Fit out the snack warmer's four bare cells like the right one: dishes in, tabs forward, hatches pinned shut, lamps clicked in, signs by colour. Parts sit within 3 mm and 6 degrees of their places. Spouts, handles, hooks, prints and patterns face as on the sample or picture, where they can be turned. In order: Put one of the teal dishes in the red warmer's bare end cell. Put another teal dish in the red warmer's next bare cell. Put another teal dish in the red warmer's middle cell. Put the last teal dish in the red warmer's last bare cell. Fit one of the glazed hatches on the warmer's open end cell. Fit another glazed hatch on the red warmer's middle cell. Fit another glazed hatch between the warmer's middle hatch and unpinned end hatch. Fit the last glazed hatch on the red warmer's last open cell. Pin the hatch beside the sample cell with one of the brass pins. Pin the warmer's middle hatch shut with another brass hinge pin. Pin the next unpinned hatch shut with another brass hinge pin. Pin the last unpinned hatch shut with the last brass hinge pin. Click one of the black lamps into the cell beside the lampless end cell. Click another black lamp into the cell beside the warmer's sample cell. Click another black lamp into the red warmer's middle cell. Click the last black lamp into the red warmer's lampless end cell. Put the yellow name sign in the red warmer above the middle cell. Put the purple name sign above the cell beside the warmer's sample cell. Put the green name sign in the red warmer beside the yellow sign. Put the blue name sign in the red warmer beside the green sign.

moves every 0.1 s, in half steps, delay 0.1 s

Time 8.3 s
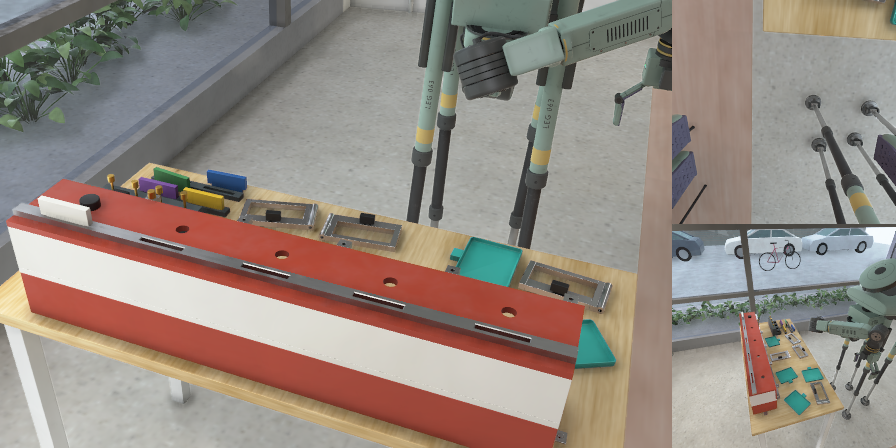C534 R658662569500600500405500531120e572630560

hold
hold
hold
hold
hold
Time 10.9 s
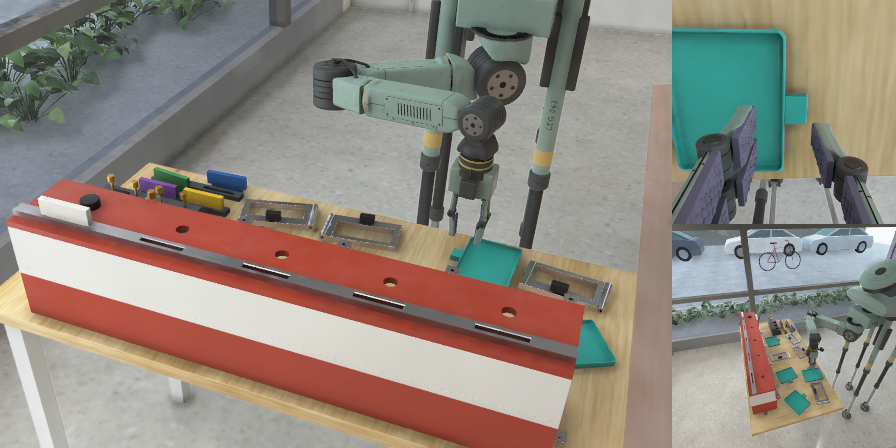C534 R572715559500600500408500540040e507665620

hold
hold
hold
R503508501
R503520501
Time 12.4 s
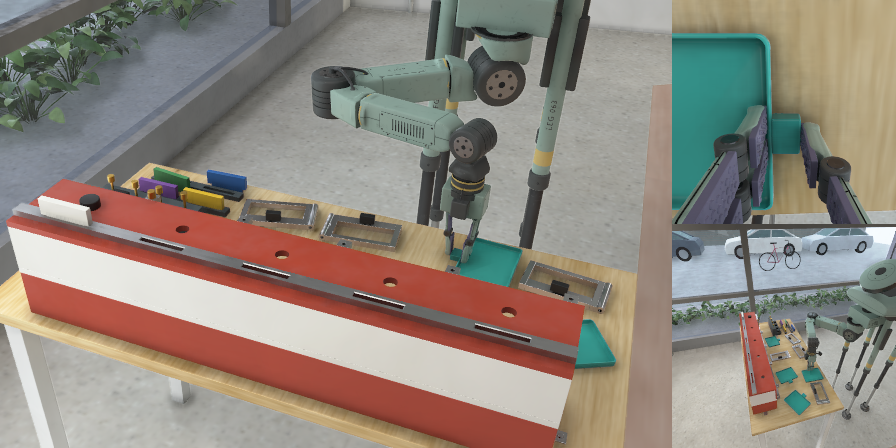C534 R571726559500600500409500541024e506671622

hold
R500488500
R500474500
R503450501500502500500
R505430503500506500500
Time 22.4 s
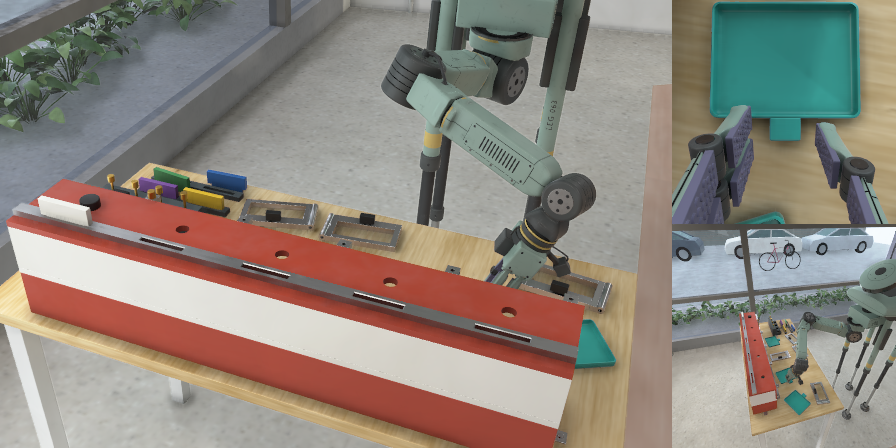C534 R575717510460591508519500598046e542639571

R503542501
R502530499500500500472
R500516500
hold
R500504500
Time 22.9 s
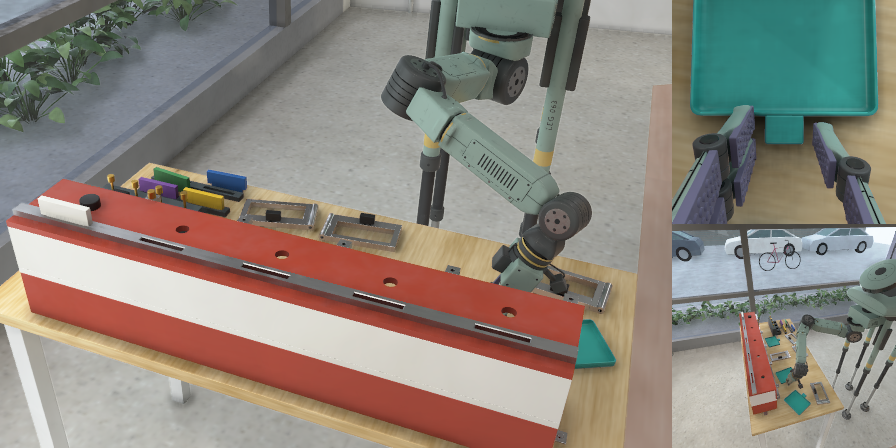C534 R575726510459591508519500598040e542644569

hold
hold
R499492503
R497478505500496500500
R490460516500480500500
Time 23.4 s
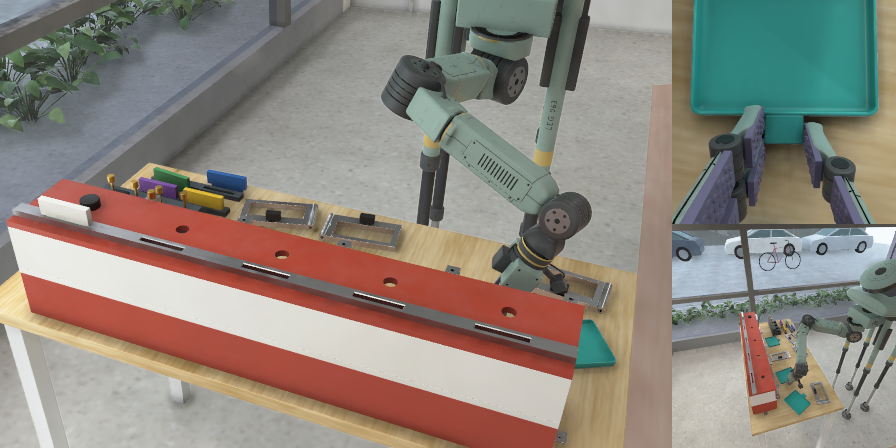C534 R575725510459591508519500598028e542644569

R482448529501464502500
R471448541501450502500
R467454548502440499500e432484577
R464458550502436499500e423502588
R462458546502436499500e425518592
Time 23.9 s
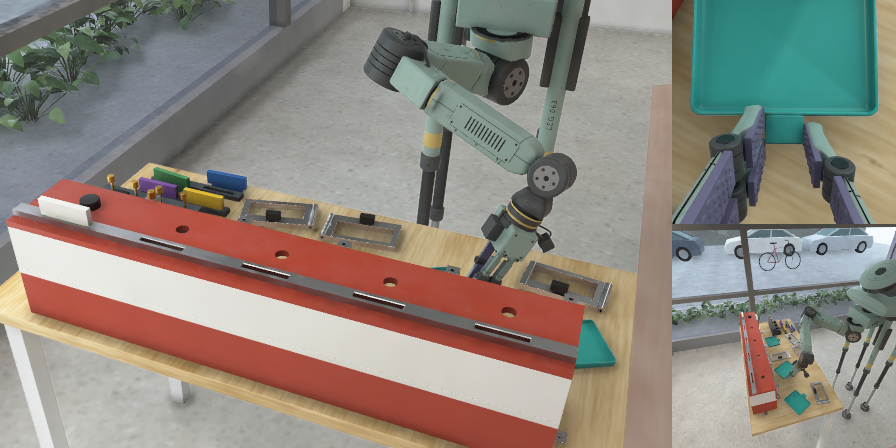C534 R570714518459591493483500599028e531635582

R460454540501436502500e433512598
R459452536501436502500
R457454531501436502500
R457456524500438500500
R461466509500450500500
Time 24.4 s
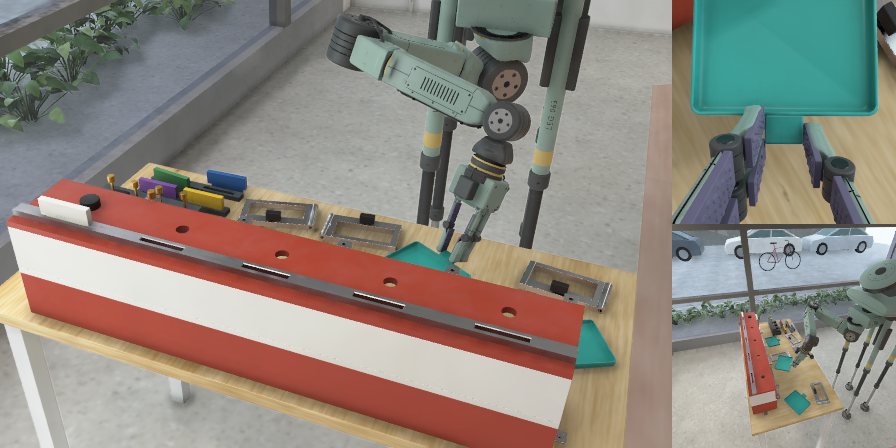C534 R560702528470591471431500573028e515637609

R466478492501462502500
R475492481501478502500
R482500478500490500500
R491504486
R498502494
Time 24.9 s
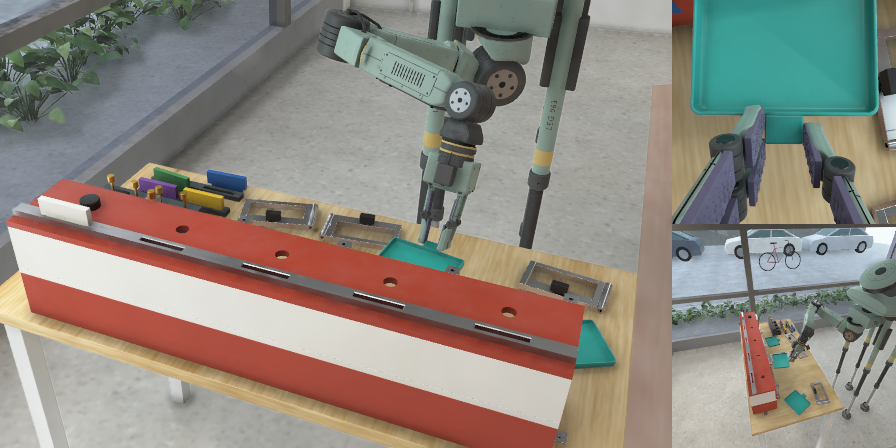C534 R552697527480591464413500549028e510639621

hold
hold
R497500490
R492502482
R488504470
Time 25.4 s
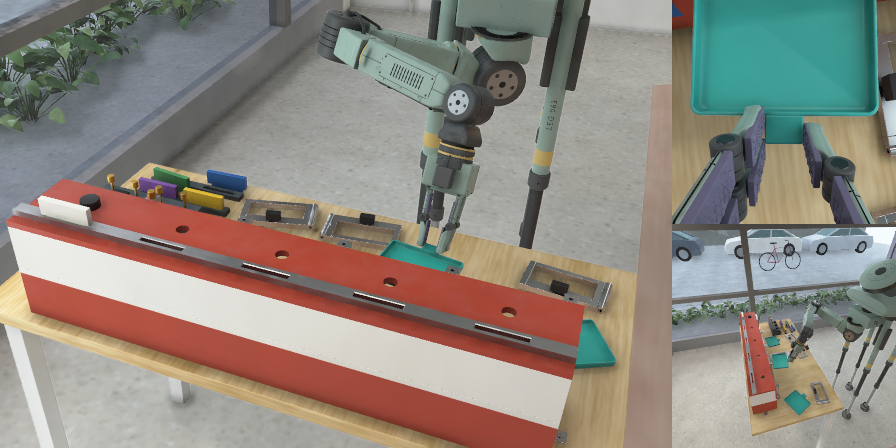C534 R551697525480591464413500549028e510640621

R488504462497498499500
R491504461
R495502466
R493500471498496501500
R482500472500492500500
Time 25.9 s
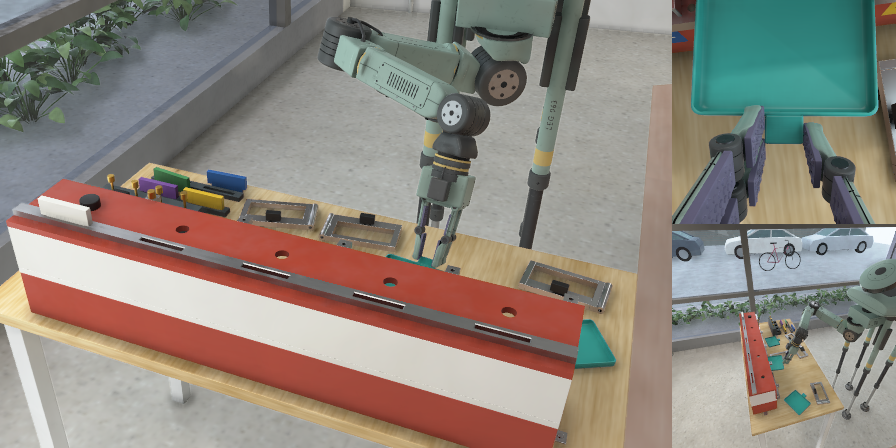C534 R549698517481591463412501548028e511641615

R474500464500486500500
R467500456500484500500
R463500445498484501500
R463500436498486501500
R464502430
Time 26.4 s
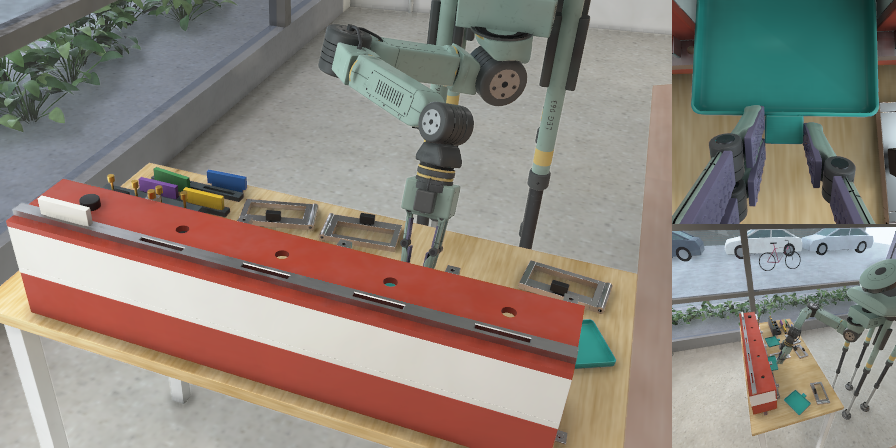C534 R542698507485591462408501539028e511644611

R469502430
R476502440
R483500453
R487500466496500501500
R490500476
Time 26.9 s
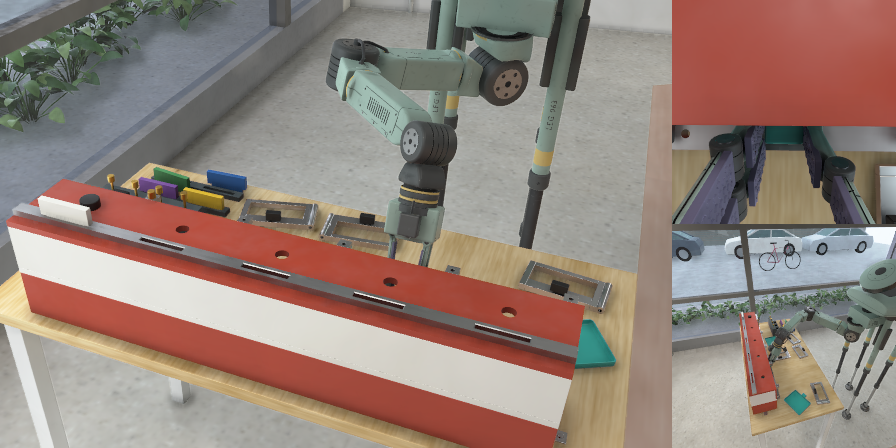C534 R534699490486591461407501536028e515647600

R494500487
hold
R499500498
hold
R500500500500500500500
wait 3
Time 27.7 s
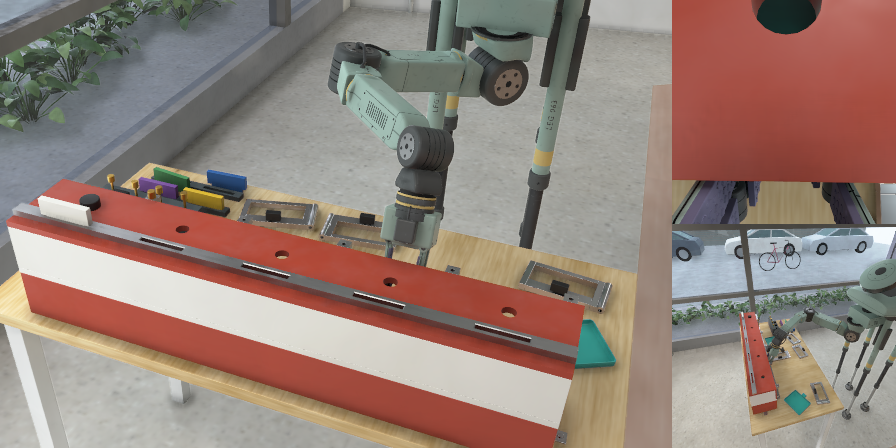C534 R533699487486590460406501535028e516648599

R500500500500500500510
R500500500500500500509
hold
hold
R502500499500500500509
R502494506
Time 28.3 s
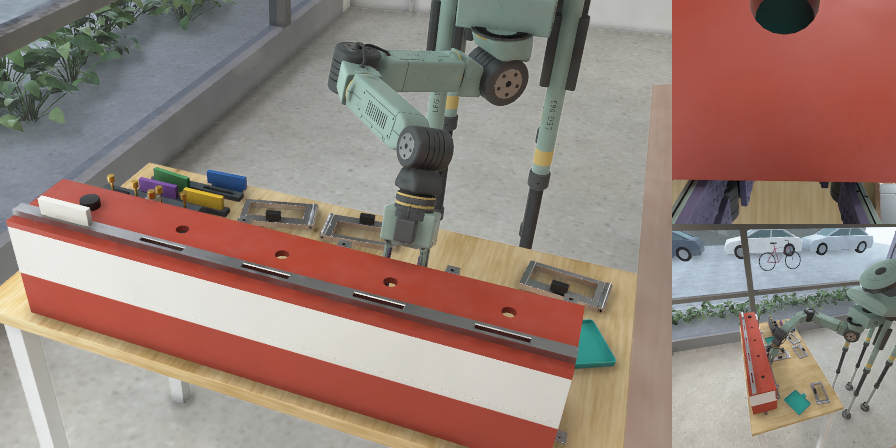C534 R533699487486590460406501535037e516648599

R505486515502500499500
R510472530
R516462543
R523464545
R532474540500498500500
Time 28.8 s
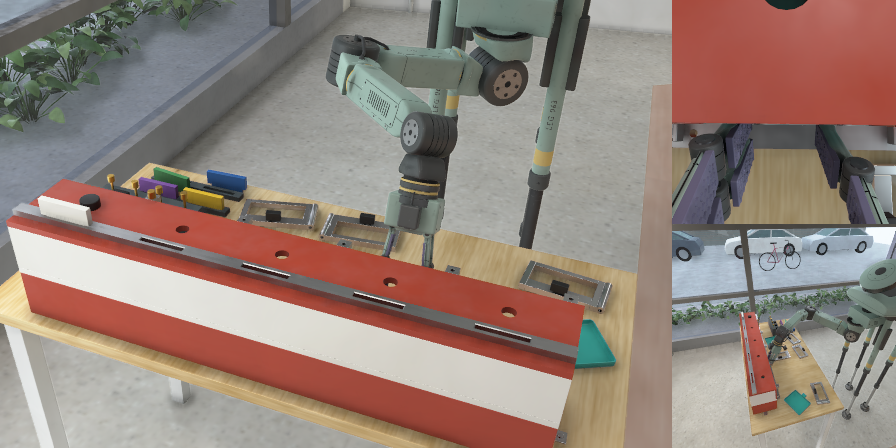C534 R535694493486591460406501535046e515645603

R553492533502492499500
R578512532502486499500
R599528527502482499500
R611538523503480501500
R616544521503478501500
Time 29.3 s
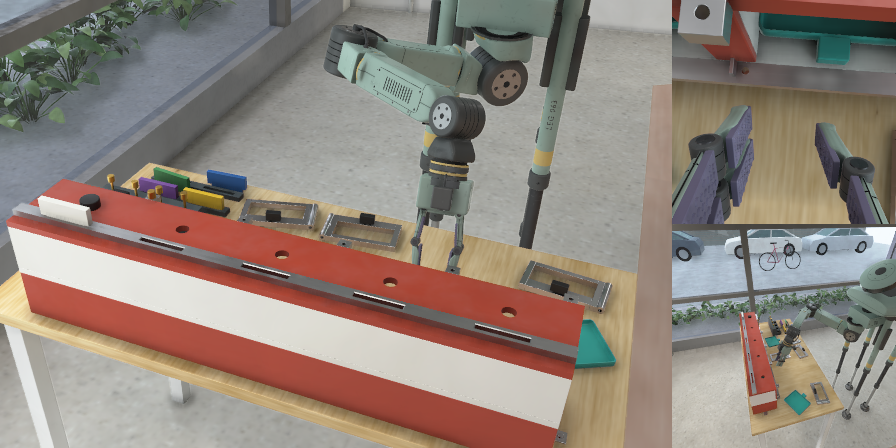C534 R551694502489591459404501527046e514642606

R619546522502476499500
R617544523501476497500
R619544522502476499500
R614544522500478500500e525518448
R612542520500478500500e528522445
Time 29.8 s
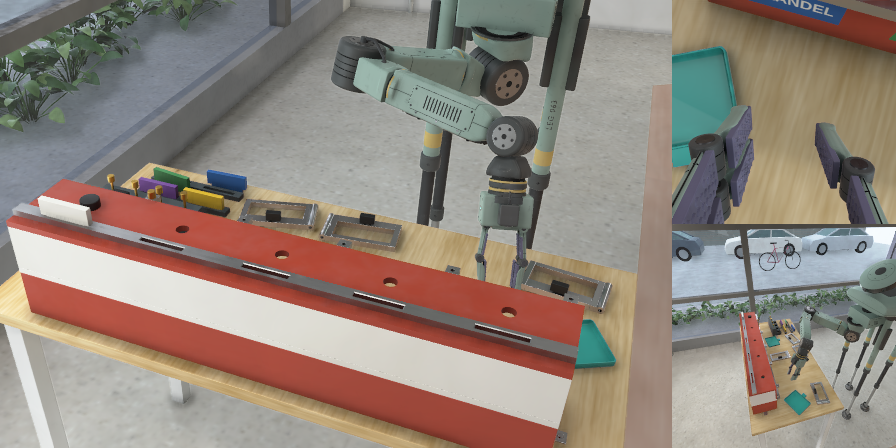C534 R582705508497591459400500507046e519644595

R604538521500480500500
R588532518500482500500
R561524512499488498500
R540516506499492498500
R520506504
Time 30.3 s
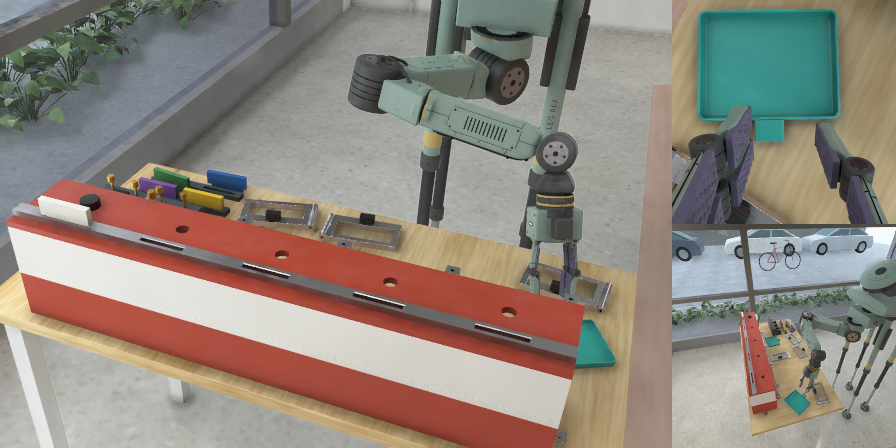C534 R606714512503591459400500491046e526648583

hold
hold
hold
R497510499
R497522499
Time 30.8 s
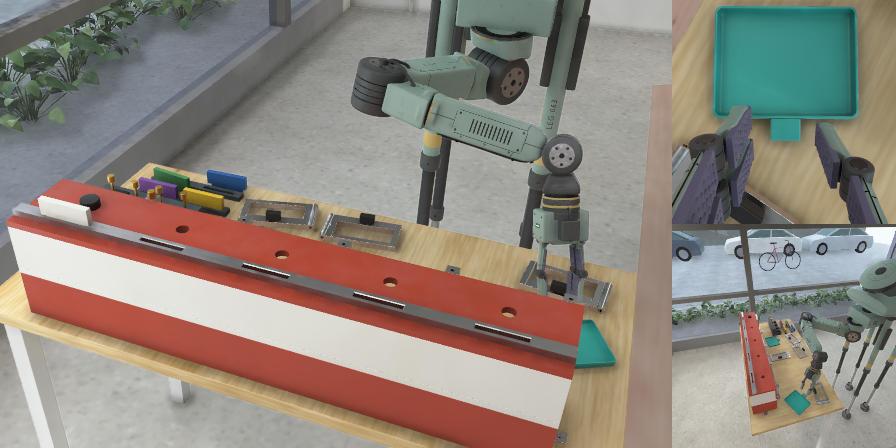C534 R608715513504591459401500489046e527649581

R498536501
R500544500
R500540500
R500528500500500500472
R500516500
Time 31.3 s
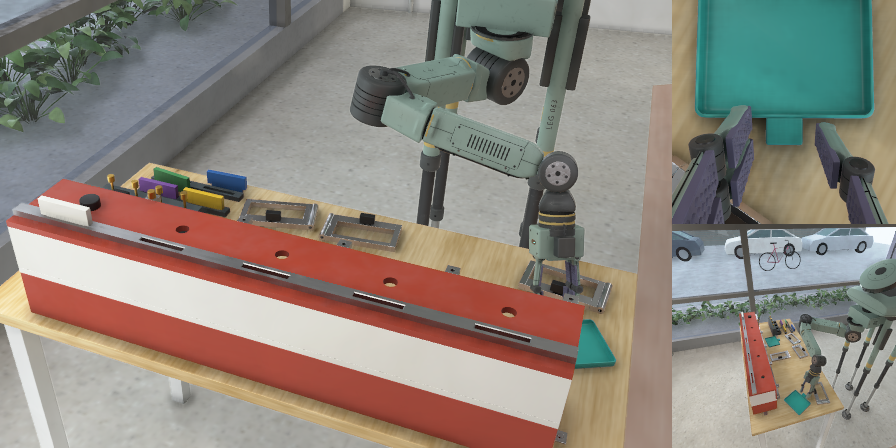C534 R608724513504591459401500489046e527653581

R500506500
hold
R497502499
hold
hold
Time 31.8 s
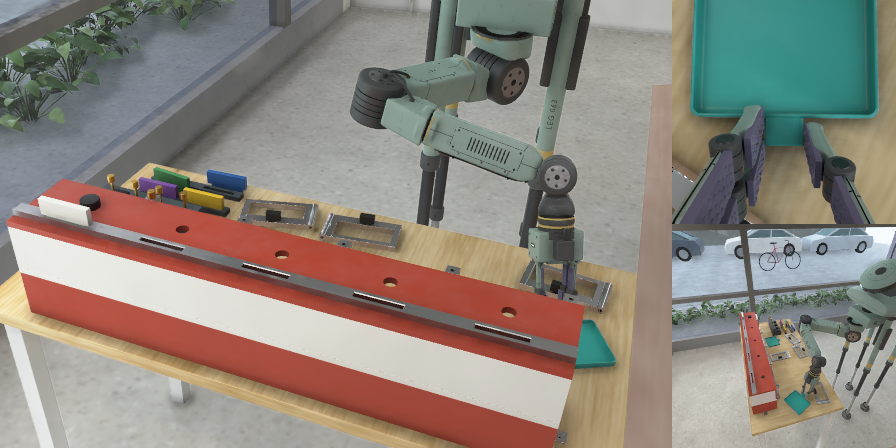C534 R608726513505591459401500489028e527654580

hold
hold
R498490501
R492478502
R474464511498504501500
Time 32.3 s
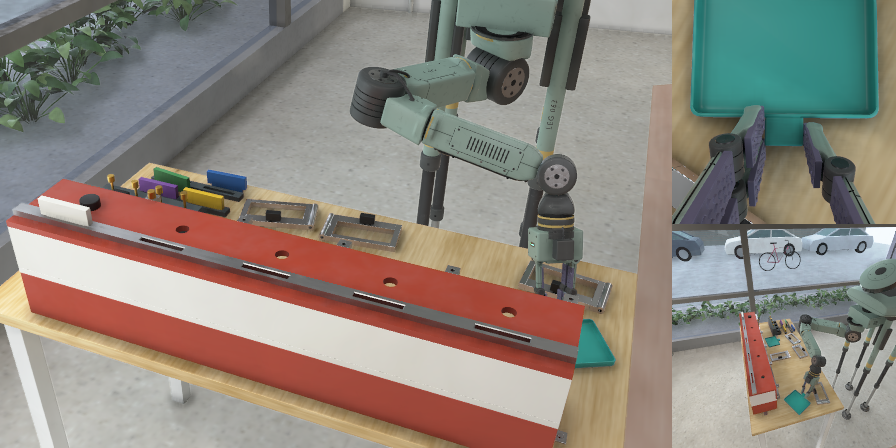C534 R608725513504591459401500489028e527654580

R449458519498510501500
R419458530500516500500e455480569
R400462537500518500500
R390468542500520500500
R388472543500522500500
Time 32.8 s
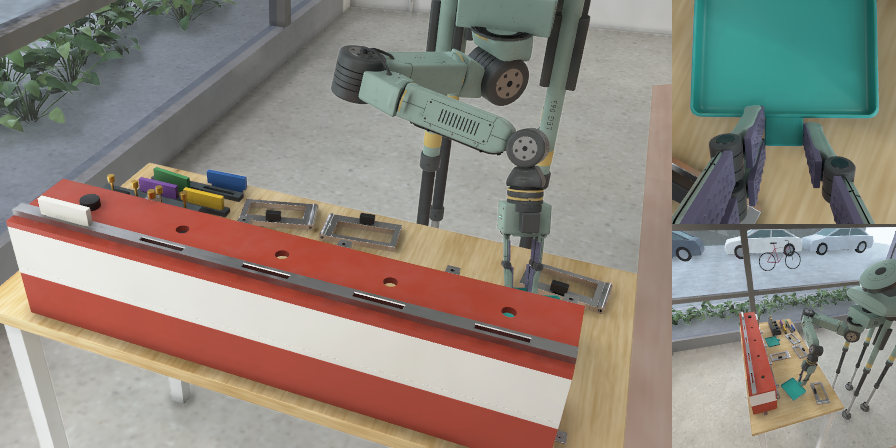C534 R589715520500591458400500501028e518648595

R384472544500522500500
R386472543500520500500
R384470544501522502500e476492609
R386470545501522502500
R388472543500522500500
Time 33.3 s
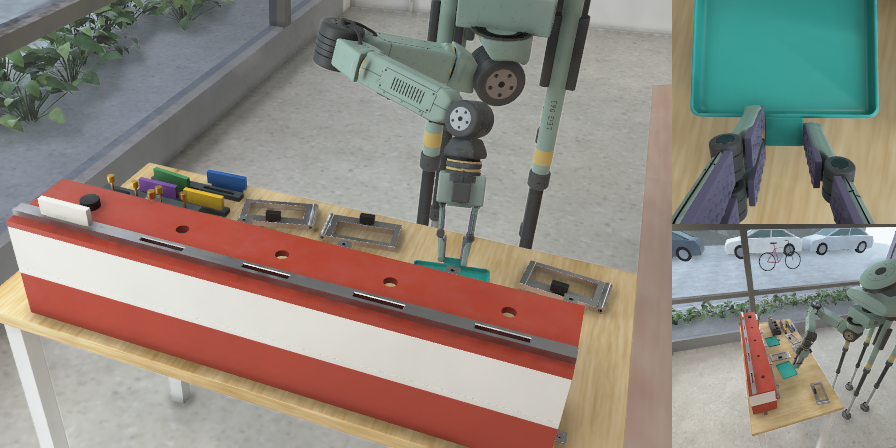C534 R559707531492591459402500520028e508645624

R384472544500522500500
R386472543501522502500
R387472541501520502500
R387474535500520500500
R395478528500520500500
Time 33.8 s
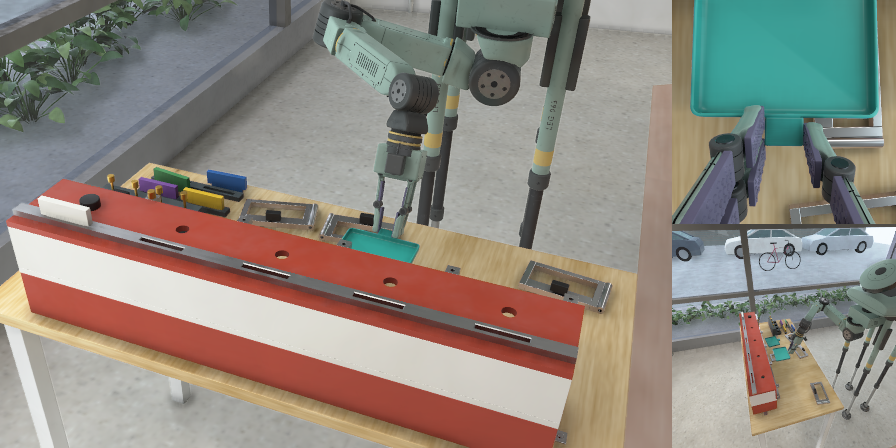C534 R529700543484591462408500538028e508644649

R411486512501516502500
R429490500501512502500
R448498489
R472502484499504503500
R489502487
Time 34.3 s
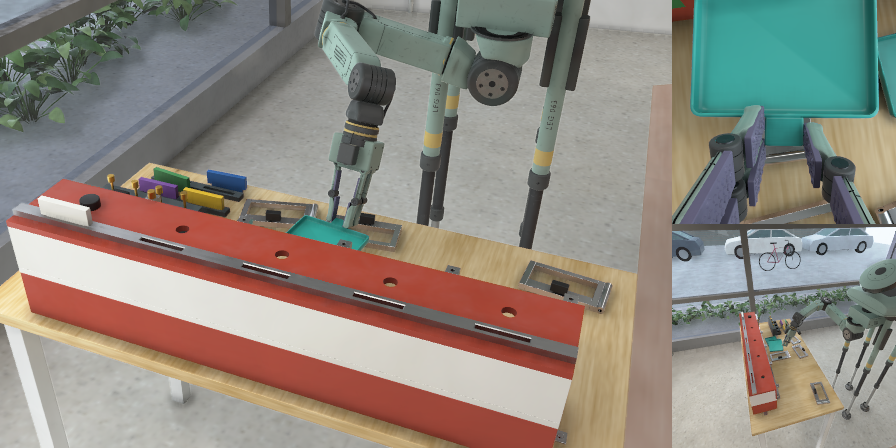C534 R510697544480591464412500548028e509644656

hold
hold
hold
R498500492
R494502483
R489504472
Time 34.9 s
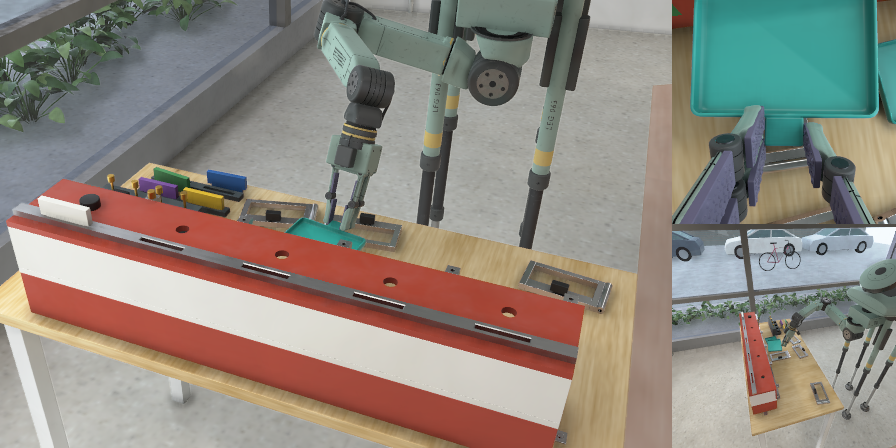C534 R509697542479591464413499549028e508644654

R486506464
R490504463499498503500
R495502466
R495500472498498501500
R494500475500496500500
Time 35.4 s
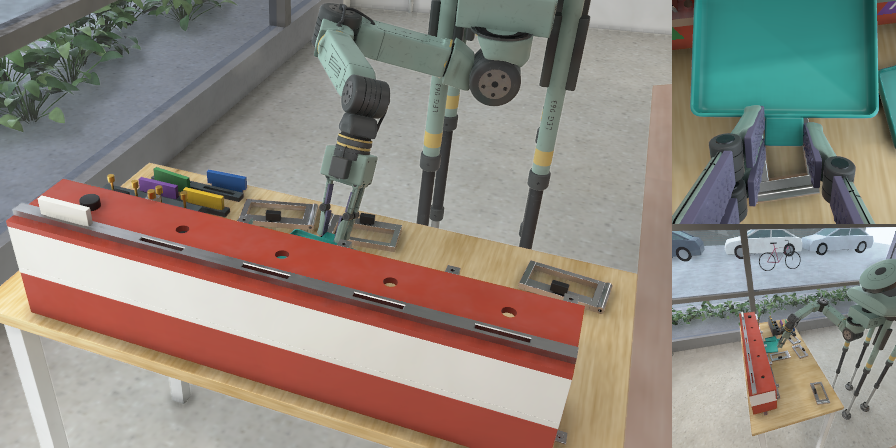C534 R507698534479591464412499548028e507645646

R484502476500492500500
R476500470500488500500
R469500462498484501500
R465500450499484503500
R464500442499488503500
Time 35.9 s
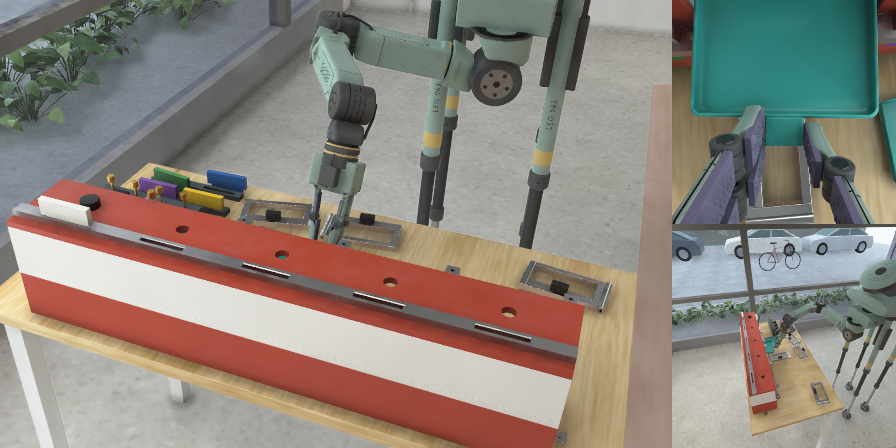C534 R501699526482591462409499541028e506647639

R466500435500492500500
R471500436
R475500443
R480500452497500503500
R483500459495502504500
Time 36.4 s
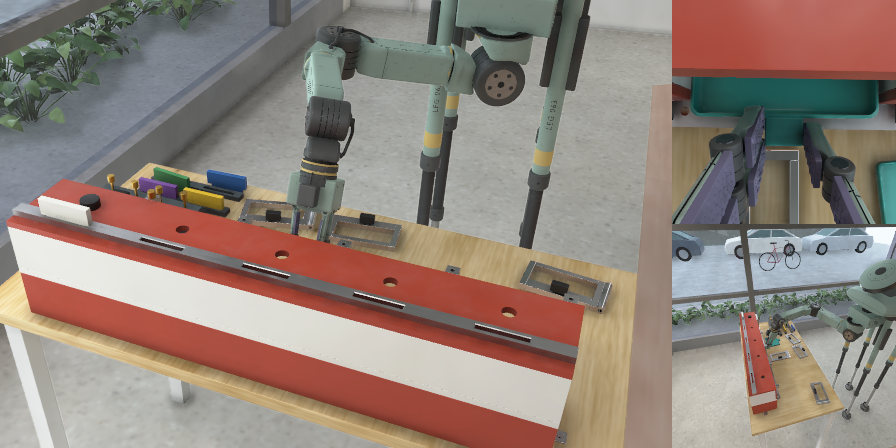C534 R493699511485591462406499535028e507650624

R488500470
R491500478496500501500
hold
hold
hold
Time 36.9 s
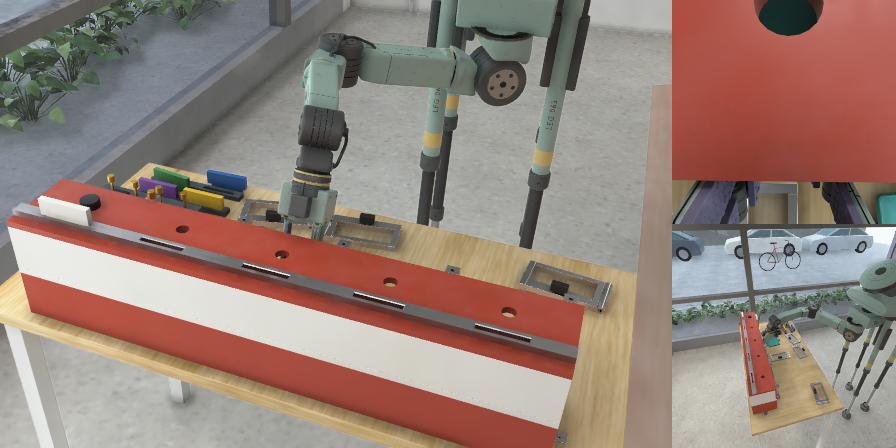C534 R490699504484590459406499535028e508651618

R500502500500500500510
R499502498500500500508
hold
hold
R505498503500500500508
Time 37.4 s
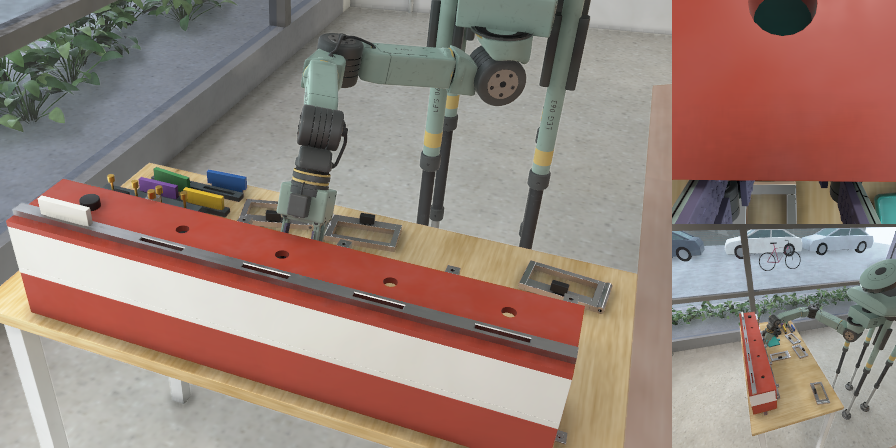C534 R490699504484590459406499535038e508651619

R508490512
R511476528
R514462542
R519462551
R525476551
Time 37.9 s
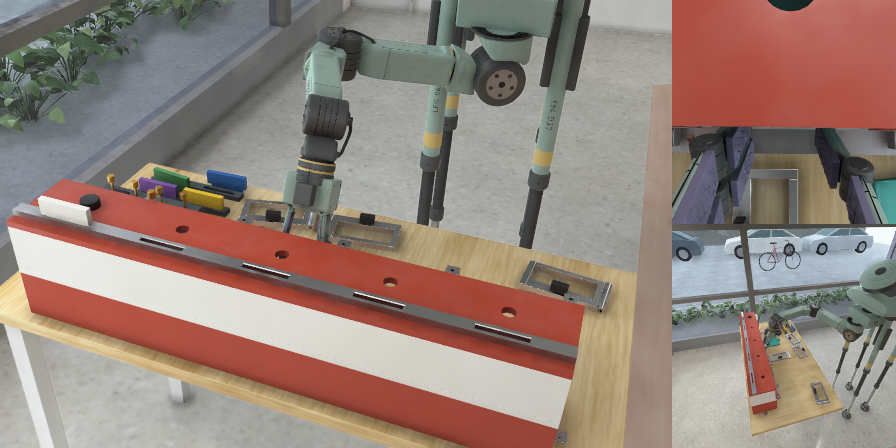C534 R493695509484590459406499535046e507648624

R532506555502496499500e494504552
R544536564504494499500
R553562571503492497500
R558578576503490497500
R558580574503490497500
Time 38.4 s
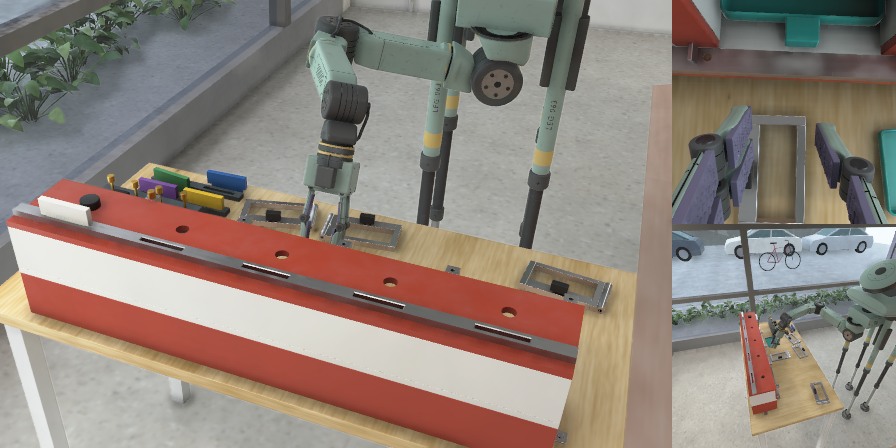C534 R502698524485590459405499532046e506649639

R550568564501490497500
R539552548502492499500
R527536531
R514520517502498499500
R506508506
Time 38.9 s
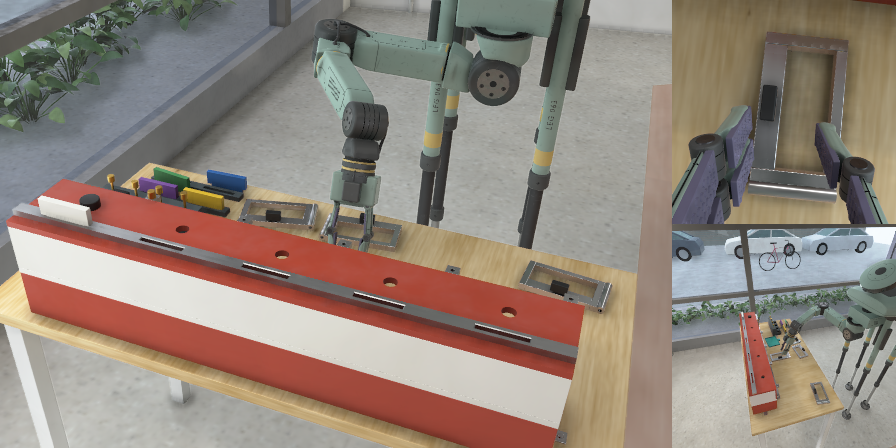C534 R514714539489591459403499525046e506656653

R501502502
hold
hold
B500499500
B499494500
B498488500
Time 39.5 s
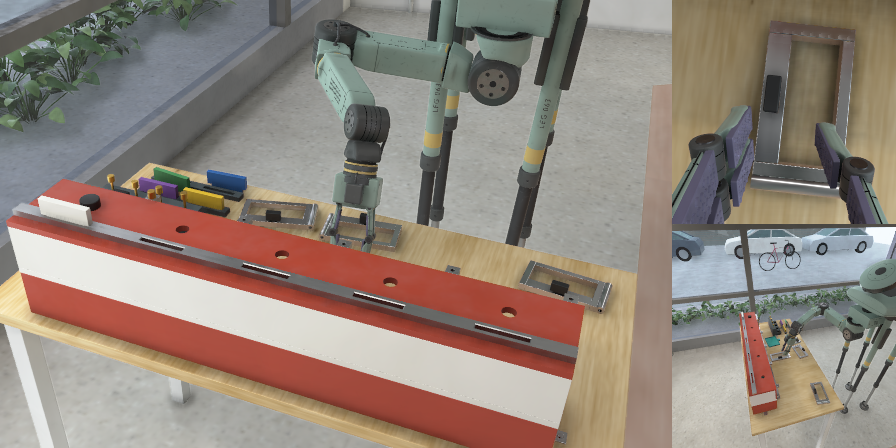C534 R515715540489591460403500525046e506656654

B497482500
B496476500
B496471500
B495466500
B494462500
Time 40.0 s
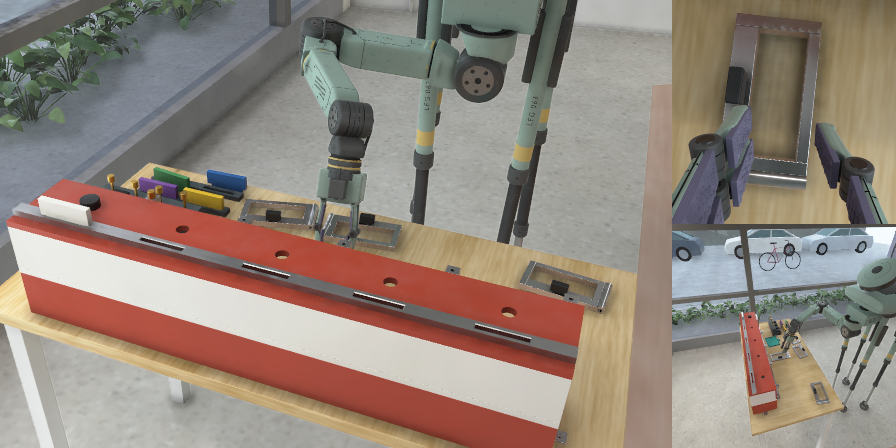C534 R506715544489591460403499525046e497656658

B494459500
B494458500
B494457500
B493457500
B493459500
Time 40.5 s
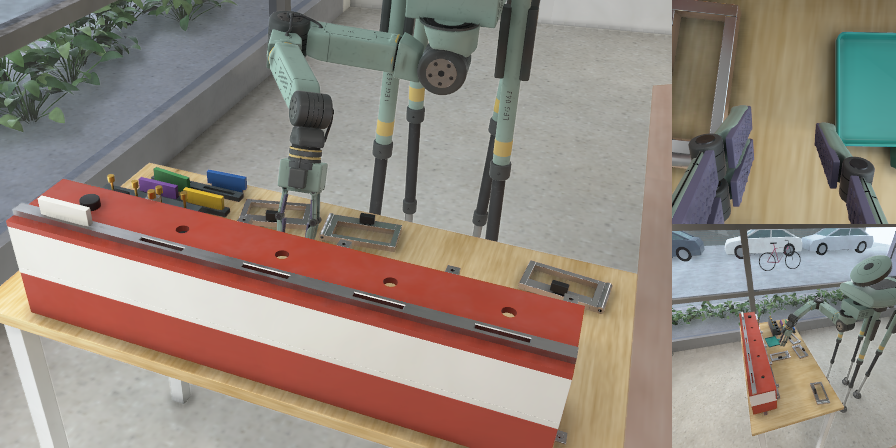C534 R486715554489591460403500525046e478656668

B494460500
B495463500
B495466500
B496472500
B496477500
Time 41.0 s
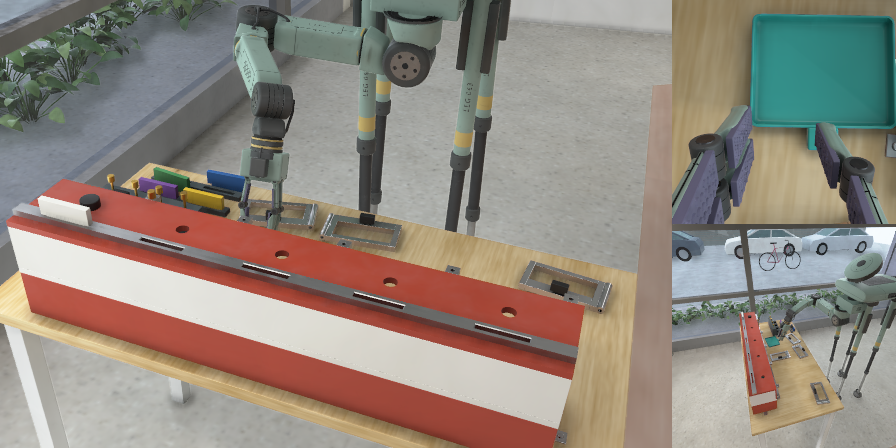C534 R468715563489591460403500525046e460656677

B497483500
B498488500
hold
hold
hold
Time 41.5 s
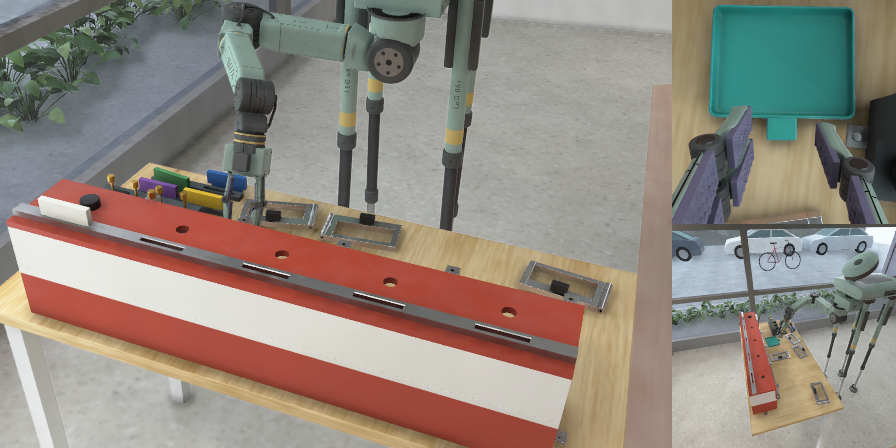C534 R460715567489591459403500525046e452656681

hold
hold
hold
hold
R500510500
R500522500
